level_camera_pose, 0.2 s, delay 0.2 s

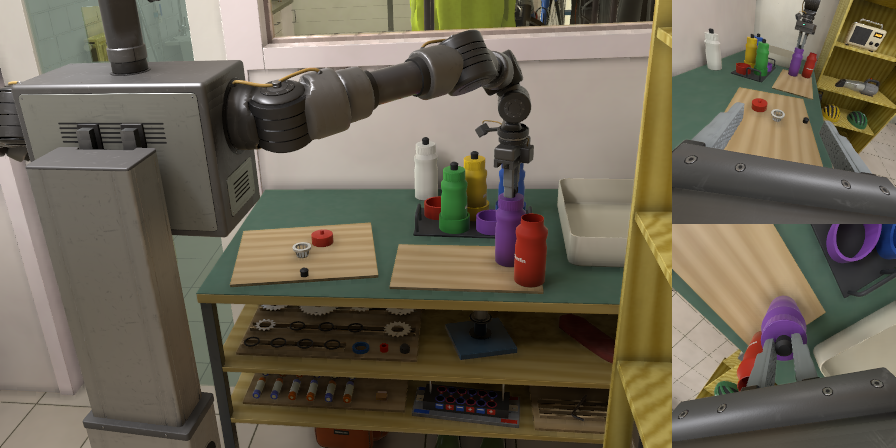R 369 634 1525, 1 100 1, 55 -1 83, 20. L -385 629 1641, 98 17 -5, -6 0 -100, 96. Base. Camera 830, -3 41 91, 100 7 0
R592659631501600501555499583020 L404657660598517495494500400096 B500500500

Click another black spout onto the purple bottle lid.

R593658631500600500555500584000 L405657661598518495494500400096
